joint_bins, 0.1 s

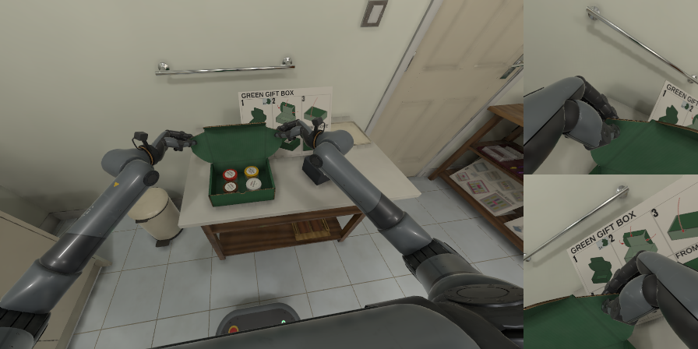R joints 17 41 -18 111 43 -36 81, 664 -148 199, 32 87 -37, 94 -34 0, 0, tips 17 40 122, 24 53 124, 6 55 124, -13 40 64. L joints 17 47 -20 110 47 -32 81, 663 164 196, 31 -87 -38, -94 -33 0, 0, tips 17 -40 123, 24 -53 124, 6 -55 124, -13 -41 64. Torso joints 585. Base. Head -8 48. Camera 129 -11 579, 66 -9 -74, -14 -99 0

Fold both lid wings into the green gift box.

124 121 130 132 110 122 137 0 128 128 128 128 128 128 128 128 128 128 128 127 123 120 131 132 109 122 138 2 128 128 128 128 128 128 128 128 128 128 128 127 128 128 128 128 128 128
